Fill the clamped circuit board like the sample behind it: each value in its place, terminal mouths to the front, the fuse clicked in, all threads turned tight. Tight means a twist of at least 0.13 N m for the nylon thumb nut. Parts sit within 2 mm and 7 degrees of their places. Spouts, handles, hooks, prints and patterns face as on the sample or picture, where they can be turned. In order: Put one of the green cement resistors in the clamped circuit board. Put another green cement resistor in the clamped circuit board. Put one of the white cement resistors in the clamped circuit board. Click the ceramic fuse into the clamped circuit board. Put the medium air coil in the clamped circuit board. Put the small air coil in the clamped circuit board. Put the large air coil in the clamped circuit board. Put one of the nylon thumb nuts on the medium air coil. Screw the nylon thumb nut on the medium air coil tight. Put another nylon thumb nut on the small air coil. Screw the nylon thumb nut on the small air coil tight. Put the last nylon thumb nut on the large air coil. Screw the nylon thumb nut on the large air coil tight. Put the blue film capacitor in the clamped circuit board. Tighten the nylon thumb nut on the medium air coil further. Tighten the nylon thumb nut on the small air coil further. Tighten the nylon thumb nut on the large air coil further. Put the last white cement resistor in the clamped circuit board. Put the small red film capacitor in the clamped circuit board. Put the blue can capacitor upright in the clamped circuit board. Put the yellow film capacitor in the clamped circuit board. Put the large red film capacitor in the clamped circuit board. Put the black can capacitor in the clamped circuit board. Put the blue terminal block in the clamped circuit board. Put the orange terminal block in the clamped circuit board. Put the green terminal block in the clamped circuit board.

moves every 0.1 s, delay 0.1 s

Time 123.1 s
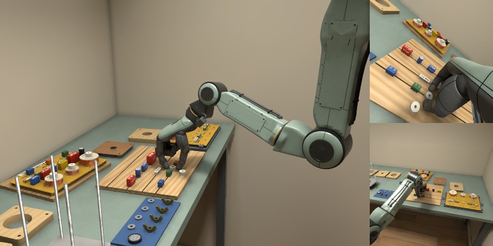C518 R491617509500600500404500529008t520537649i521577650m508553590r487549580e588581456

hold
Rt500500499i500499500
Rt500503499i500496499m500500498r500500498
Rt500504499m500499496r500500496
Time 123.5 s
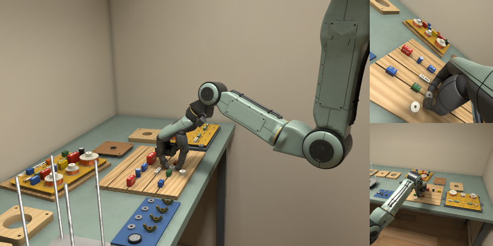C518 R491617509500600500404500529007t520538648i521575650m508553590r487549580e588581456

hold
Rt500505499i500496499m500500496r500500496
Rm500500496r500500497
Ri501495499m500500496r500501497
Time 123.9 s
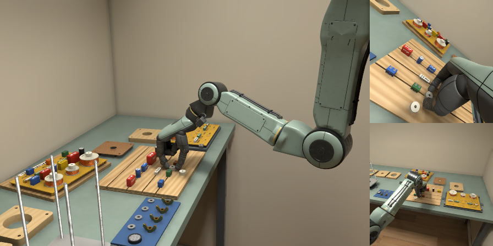C518 R491617509500600500404500529005t520539648i521575650m508552585r487549575e588581456

Rm500500497r500501498
hold
hold
R500493500
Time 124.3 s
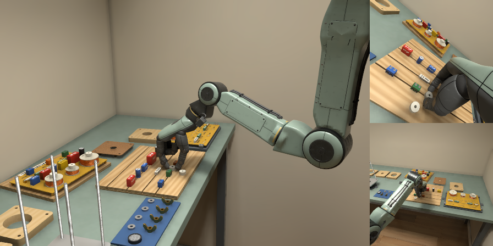C518 R491617509500600500404500529005t520539648i521574650m508552581r487550572e588581456

R500483500
R500472502
R500466508
R502472523
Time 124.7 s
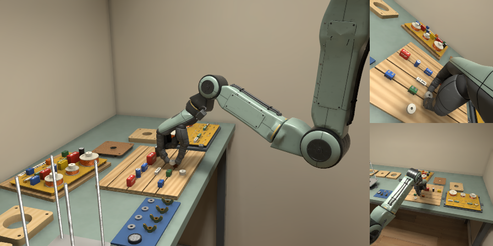C518 R491610510500600500404500529005t520539648i521574650m508552581r487550572e587581458

R503482538
R503491547
R504497550
R505500550
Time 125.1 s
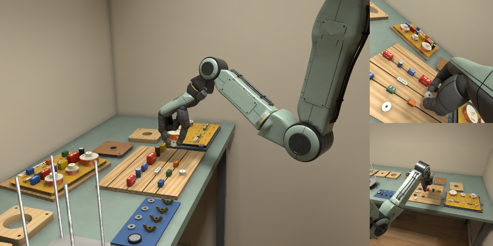C518 R492601527500600500404500529005t520539648i521574650m508552581r487550572e576579470

R504500550
R504500550501500500500
R504500549
R504500549
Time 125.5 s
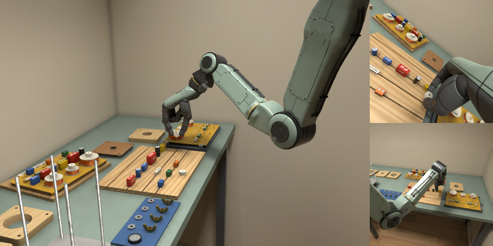C518 R494601547500600499404500528005t520539648i521574650m508552581r487550572e571577480

R504499550
R505499549
R505500549
R504500549t501504499i500496499m500501499r500501499
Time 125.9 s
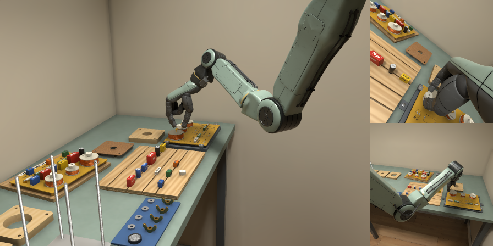C518 R496601569500600499404500528005t520539648i521574650m508552581r487550572e567571495

R504500548
R504504544
R503509537
R501513523
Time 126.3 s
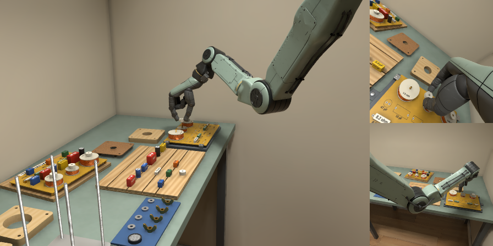C518 R498602590500600499404501528006t520539648i521574650m508553580r487551571e563561511

R500514509
R500509501
R500503499
hold
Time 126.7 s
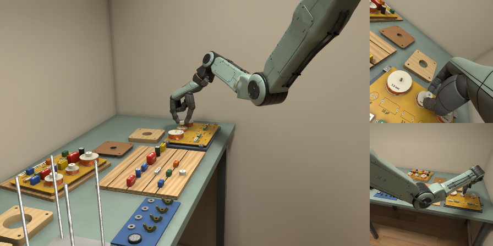C518 R498607597500600499404500529006t520539648i521574650m508553580r487551571e563558515

hold
R500501500
R500502500
R500503500
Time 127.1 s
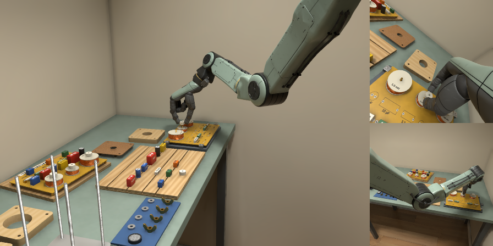C518 R498608597500600500404500529006t520539648i521574650m508553580r487551571e563558515

R500504500
R500503500
hold
hold
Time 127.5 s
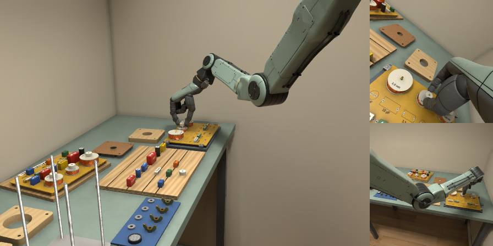C518 R498609597500600500404500529006t520539648i521574650m508553580r487551571e563559515

R500502500
R500503500
R500503500
R500502500
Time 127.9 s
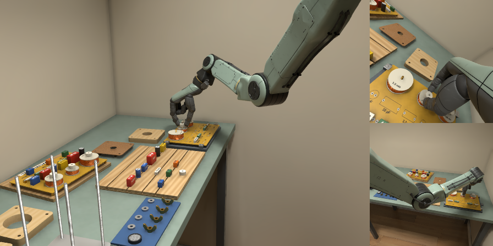C518 R498610597500600500404500529006t520539648i521575650m508553580r487551571e563559515

R500501500
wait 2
Rt500502499i500498499
Rt500501500i500501500
Rt500499500
Ri500501500
Rt500499500i500501500
Rt500498500i500501500
Rt500497500i499503500
Rt500497500m500500501r500499501
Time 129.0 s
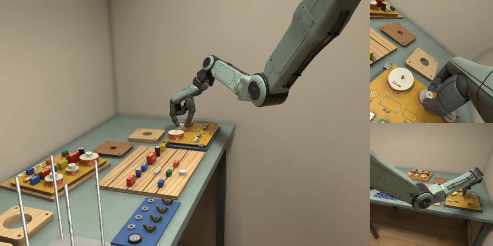C518 R498610597500600500404500529009t520537648i521576650m508553580r487551571e563559515

Rm500498504r500499505
Ri500501500m500499506r500499506
R501500504t500499500m500500506r500499506
R503501513m499501505
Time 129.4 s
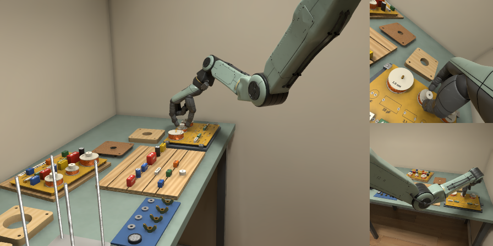C518 R498610597500600500404500529012t520534648i520579650m508552585r487549576e563558515

R504501514r500499502
R503500507m500500502
Rm500500501r500500501
R500500499
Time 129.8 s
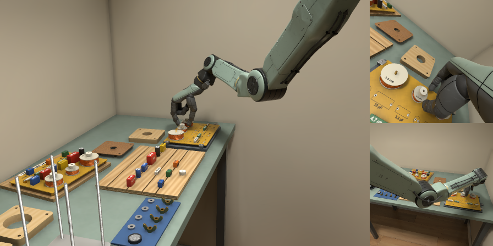C518 R499611602500600500404500529013t520534648i521580650m508553589r487548579e563556518

hold
R497500501t500503500i500496500
R493500503t500504500i501495500
R491500497t500504500i501495500
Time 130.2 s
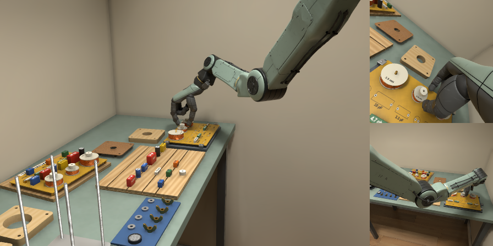C518 R498611602500600500404500529011t520535648i521578650m508553589r487549580e562555519

R493500486t499504500i500496500
R494500479t500502499i500497499r500500499
R492500476t504505499i500495499m500500496r500500496
R496500479
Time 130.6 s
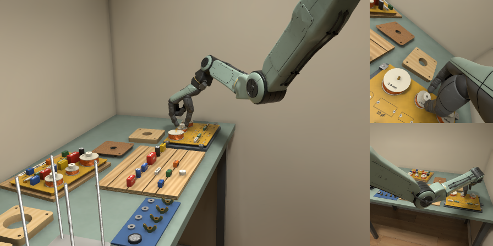C518 R496611596500600500404500529010t514532649i521572650m508553589r487549579e562559513

R508500487m500500496r500500496
R514501500t501504499i500498499m500500496r500500497
R511500513m500500496r500500497
R508499521t500499501i499504501m500500505r500500505
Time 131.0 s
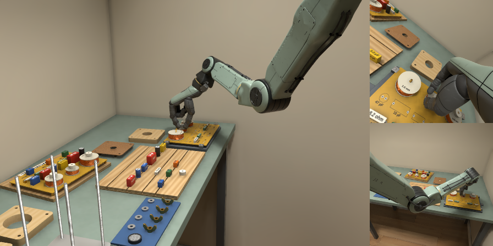C518 R498611592500600501404500529001t520541648i522569649m508553584r487549574e564562510

R509499525t500499501i499501501r500500505
R507500527t500501500i499496499m500500502r500501501
R495501517t500499501i500495499m500500502r500500502
R487500501
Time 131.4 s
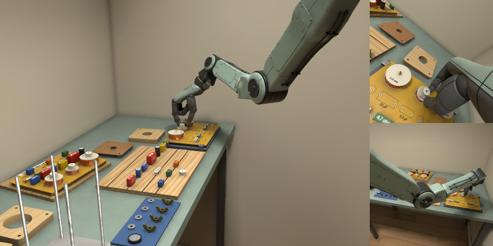C518 R500611602500600500404500529001t520541648i522570649m508553587r487549577e563555519

R487499484
R491499477
R491500476t504502499
R496500480t507507499
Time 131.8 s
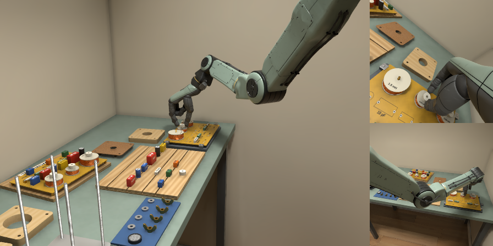C518 R496611596500600500404500529010t514533650i521572650m508552589r487548580e562559513

R508500487t506509498
R514501499t501503499
R512500514t499500500
R508499522
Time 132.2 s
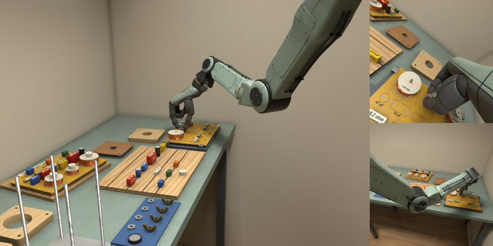C518 R498611592500600500404500529002t521541648i521572650m508552589r487548580e564562510

R509500524
R505501521
R493501513i501493498
R486500500
